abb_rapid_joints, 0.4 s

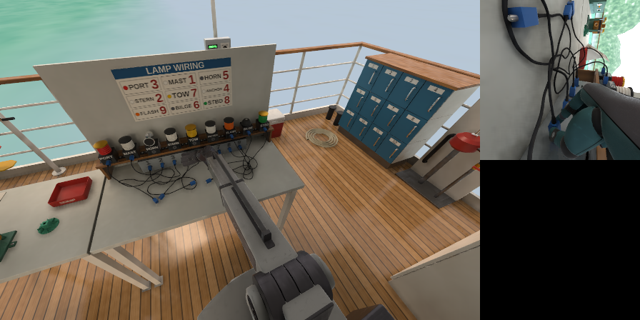R joints 2 76 222 61 -47 -145, 874 84 46, 78 1 -63, -2 100 -1, 0, tips 17 39 120, 16 63 122, 7 33 70, -8 29 64, -17 31 56. Torso joints 674. Base. Camera 27 135 836, 64 -31 -71, -44 -90 0
MoveAbsJ [2.5,76.1,222.3,61.0,-46.7,-144.8], vmax, fine, tool0;
g_MoveTo 0.0;
Set_thumb [16.7,38.9,120.5];
Set_index [16.1,62.8,122.4];
Set_middle [6.9,32.7,70.1];
Set_ring [-7.6,28.9,64.4];
Set_little [-16.6,31.1,56.4];
Set_torso [673.5];
Set_base [0.0,0.0,0.0];

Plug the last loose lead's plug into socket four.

MoveAbsJ [2.6,76.1,226.0,61.0,-46.8,-144.8], vmax, fine, tool0;
g_MoveTo 0.5;
Set_thumb [19.4,70.1,102.4];
Set_index [22.6,25.2,105.3];
Set_middle [6.9,32.0,70.6];
Set_ring [-7.8,29.2,63.2];
Set_little [-16.6,31.2,57.6];
Set_base [0.0,-0.2,0.0];
